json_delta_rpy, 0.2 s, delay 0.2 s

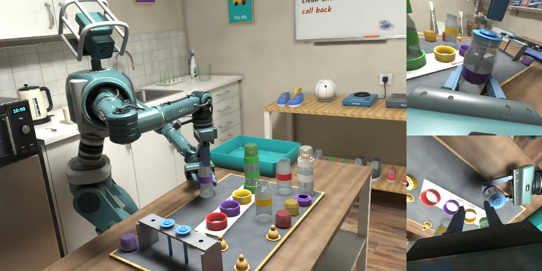R 342 -388 970, 0 0 -100, 5 100 -1, 43. L 351 -339 861, -1 -98 -19, -100 0 1, 51. Base. Camera 51 -1553 1421, 23 93 -29, 96 -26 -8

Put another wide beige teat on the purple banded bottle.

{"right": {"position": {"x": -8.0, "y": -50.8, "z": -12.2}, "rotation": {"roll": 0.2, "pitch": 0.1, "yaw": -10.5}}, "left": {"grip": 0.42}}
